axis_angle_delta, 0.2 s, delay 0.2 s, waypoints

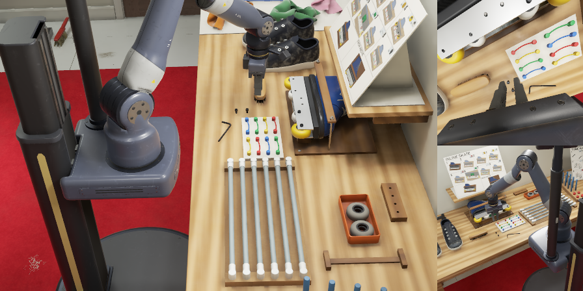R 415 273 107, 0 -1 -100, -16 -99 0, 19. Base. Camera 326 -1271 1144, -2 78 -63, 100 0 -4

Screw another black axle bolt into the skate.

position: -3.3 2.5 -8.4; rotation: 0.04 0.04 1.00 8.2
base: 0.0 0.0 0.0
